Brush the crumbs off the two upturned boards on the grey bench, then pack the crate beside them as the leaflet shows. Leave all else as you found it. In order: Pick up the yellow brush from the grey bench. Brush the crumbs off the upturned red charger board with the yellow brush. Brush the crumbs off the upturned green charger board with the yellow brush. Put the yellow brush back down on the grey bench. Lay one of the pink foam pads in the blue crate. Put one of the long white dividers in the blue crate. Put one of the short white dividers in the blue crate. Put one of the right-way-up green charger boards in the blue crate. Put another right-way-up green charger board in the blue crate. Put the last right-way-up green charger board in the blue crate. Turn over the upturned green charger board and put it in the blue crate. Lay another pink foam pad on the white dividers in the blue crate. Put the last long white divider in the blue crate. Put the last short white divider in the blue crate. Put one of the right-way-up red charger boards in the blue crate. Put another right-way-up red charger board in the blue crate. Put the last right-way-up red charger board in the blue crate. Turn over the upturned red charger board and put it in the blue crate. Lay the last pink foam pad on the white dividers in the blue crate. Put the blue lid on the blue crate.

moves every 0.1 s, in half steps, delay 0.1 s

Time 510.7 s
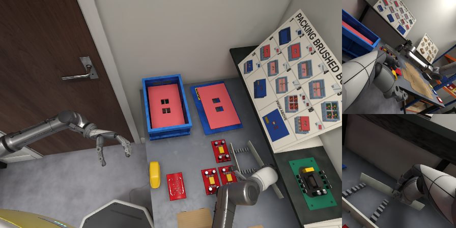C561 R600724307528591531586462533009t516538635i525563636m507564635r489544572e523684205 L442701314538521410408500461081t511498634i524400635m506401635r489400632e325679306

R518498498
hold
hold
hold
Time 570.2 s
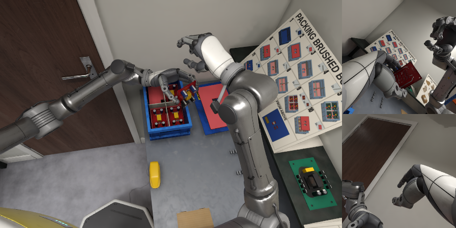C561 R506607362448561560463421549020t514526635i516576636m507547580r489544571e556651253 L507643356561494421421511439066t512490634i525408636m506408636r489408631e383662332

L462460542465494484500t499493500
L463458540465494481500t499493500
L462456542465494481500t499493499
L461456544463494483500t499493499
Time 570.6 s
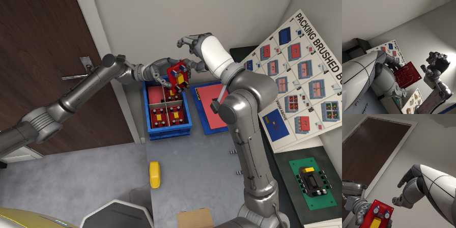C561 R506607362448561560463421549020t514526635i516576636m507547580r489544571e556651253 L501635365562470427424504435066t512490634i525408636m506408636r489408632e382665330

L463454540463494483500t499493499e495506497
L476452525463494483500t499493500
L493448507466494482500t499493500
L509454487473496487500t499493500m500503499
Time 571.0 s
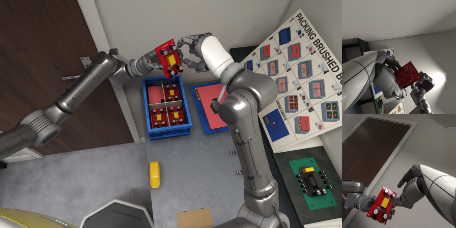C561 R506607362448561560463421549020t514526635i516576636m507547580r489544571e556651253 L495623374559443443428494431066t512490634i525408636m506408636r489408632e381668328

L518466476481498489500t499493500
L513480480487498494500t499493500
L505490489t499493500
Lt499493500
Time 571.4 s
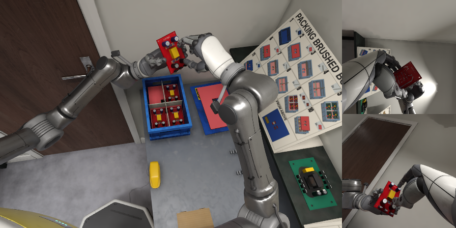C561 R506607362448561560463421549020t514526635i516576636m507547580r489544571e556651253 L498617371556432452428490431066t512490634i525408636m506408635r489408632e382669326

Lt499493500
Lt499492500
Lt499492500
Lt499493500
Lt499493500
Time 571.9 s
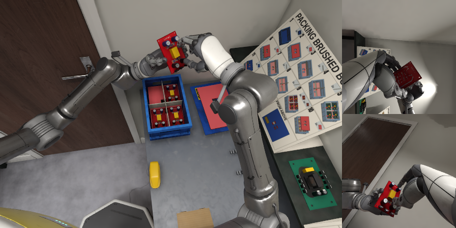C561 R506607362448561560463421549020t514526635i516576636m507547580r489544571e556651253 L498617371556432452428490431066t512490634i525408636m506408635r489408632e382669326

L495496497t499493500
Lt499492500
Lt499492500
Lt499493500
Lt499493500
Lt499493500
R492498502498502499500 Lt499492500
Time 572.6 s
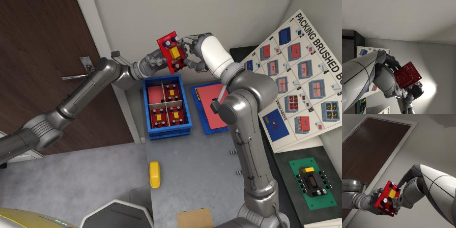C561 R506607362448561560463421549020t514526635i516576636m507547580r489544571e556651253 L498616371556432452428490431066t512490634i525408636m506408635r489408632e382669326

R482500509498504496500 Lt499492499
R476506515499504494500 Lt499492499
R477512516 Lt499493499
R481514514 Lt498493500
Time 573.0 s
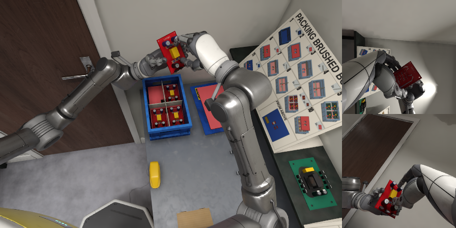C561 R503609364451563560462423550020t514526635i516576636m507547580r489544571e556650256 L498616371556432452428490431065t512490634i525408636m506408635r489408632e382669326

R485514512500500500500 L498496496t498493500
R486512510t501505500i500495500 Lt498493500
R488508507t501506500i500493500 Lt498493500
R491506503t501506500 Lt498493500
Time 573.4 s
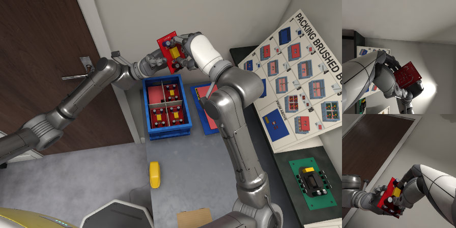C561 R501612367451563560462423551017t515528635i516574636m507547580r489544571e554652258 L498616371556432452428490431066t512490634i525408636m506408635r489408632e382669326

Rt500500499i500496500 Lt498493500
Rt501507498i501492498m500500499 Lt498494500i500505500m500504500
Rt501514496i502485495m500500497r500500497 Lt498494499
Rt502519495i503481494m500500496 Lt498495499
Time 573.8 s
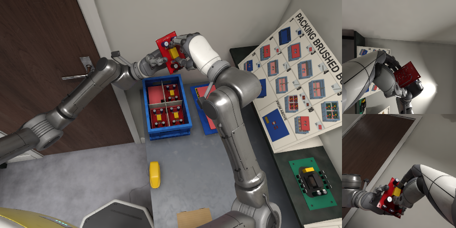C561 R500612368451563560462423551014t515529634i516571636m507547580r489544571e553653258 L498616371556432452428490431063t512488634i525409636m506409635r489408632e382669326

Rt502519495i503483494r500500497 Lt499497500i500502500m500502500
Rt502519495m500500497r500500497 Lt500500501i500499500m500499500r500499500
Rt502518495i502483495m500500497r500500497 Lt500501501
Rt502518495m500500497r500500497 Lt500501500i500499500m500499500
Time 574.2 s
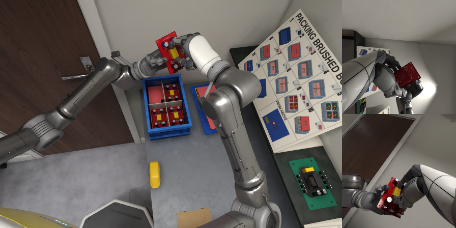C561 R500613368451563560462423551013t515529634i517570635m507547575r489544566e553653258 L498616371556432452428490431065t512489635i525408636m506408636r489408632e382669326

Rt502519495m500500497r500501497 Li500499500m500499500r500499500
Rt501518495m500500497r500501497 Lt500501500i500498500m500498500r500498500
Rt502518495m500500497r500501497 Lt499505500i500495500m500495500r500495500
Rt502518495m500500497r500501497 Lt499508500i500493500m500493500r500493500
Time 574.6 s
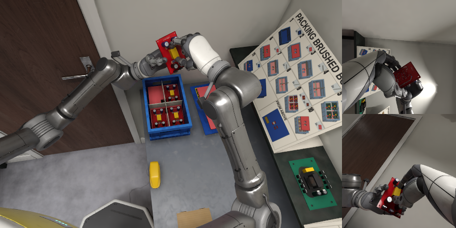C561 R500613368451563560462423551013t515530634i516570636m507547571r489545563e553653258 L498616371556432452428490431069t512491634i525405636m506405636r489405632e382669326

Rt502518495m500501497 L497498498i500495500m500495500
Rt502518495r500501499
Rt502518495r500501499
Rt502518495
Rt502518495
Rt502518495
Rt502518495
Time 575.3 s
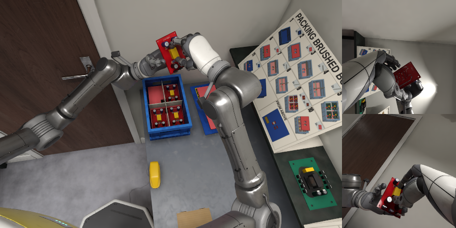C561 R500613368451563560462423551014t515530634i516570636m507548568r489546560e553653258 L498616371556432452428490431080t511497634i525401636m506401636r489400632e382669326

Rt502518495
Rt502518495
R498494496t502518495 L487508506
R503490492t502518495 L472528517
R502494494498500499500t502518495 L456550512506502502500
R498510499495502497500t502518495 L447566486513506506500
R488534511490506493500t502518495 L441574463519508511500
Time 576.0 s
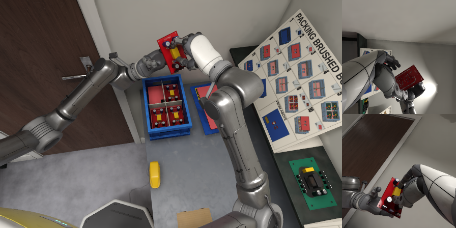C561 R501612367451564560462423551014t515530634i516570636m507548568r489546560e554652258 L493622373556433451428490431080t511497634i525401636m506400636r489400632e380672324

R477564523484512492500t502518495 L442576447524512511500e445526482
R472584532479514488500t502518495 L445574439525512512500e443522484
R469594535477516487500t502518495 L446574437525512512500
R468596537476516486500t502518495 L447574436527514513500
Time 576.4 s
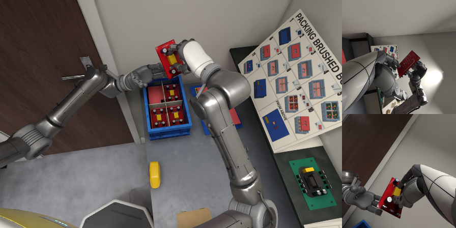C561 R497627373460574554461433563014t515530634i516570636m507548568r489546560e550656261 L480641362558448437424495435081t511497634i525401636m506400636r489400632e365679318

R467598535476516486500t502518495 L447574436527514513500
R467596535476516486500t502518495 L449574437527514513500
R468596537476516486500t502518495 L449574437527514513500
R467598538476516486500t502518495e446530545 L447574436527514513500
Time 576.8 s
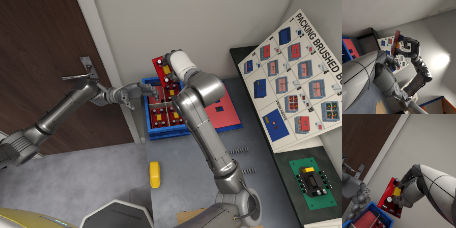C561 R492648380473586543464449578014t515530634i516570636m507548568r489546560e542662269 L470658348555467424419498442081t511497634i525401636m506400636r489400632e353683313

R467598538476516486500t502518495 L447574436527514513500
R467598538477516484500t501518495 L449574437527512513500e450500486
R469598539477516484500t501518495 L449572437527512513500
R467598538476516486500t501518495 L450574435526514515500
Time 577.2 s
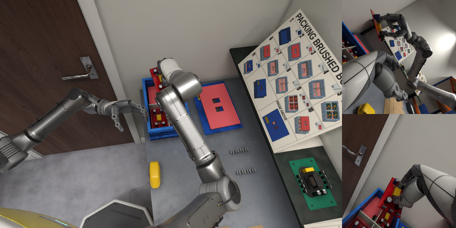C561 R486670388485595529469468590014t515530634i516570636m507548568r489546560e530666278 L459674335551487415414501449081t511497634i525401636m506400636r489400632e342684308

R468598537476516486500t501518495 L450574435526514515500
R470596538478516486500t501518495 L450572435527514513500
R471594536480516487500t501518495 L450572435525512512500
R473578533482514488500t501518495 L457564442521512512500
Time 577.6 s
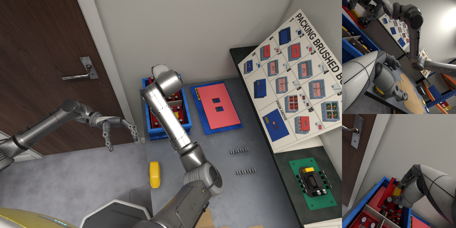C561 R481691396497599513478487597014t515530634i516570636m507548568r489546560e518668287 L448691322543508410410501457081t511497634i525401636m506400636r489400632e332684303

R477552528487510491500t501518495 L468550454518508509500
R483526522492506494500t501518495 L478532471513506506500
R492510512t501518495 L491514484
R499502502t501518495 L497502493
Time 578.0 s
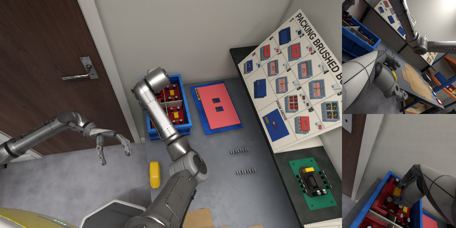C561 R477701401502600504483497599014t515530634i516570636m507548568r489546560e511667293 L441701314538520410408500461081t511497634i525401636m506400636r489400632e327684300

Rt501518495
Rt501518495
Rt501518495 L501498498
Rt501518495
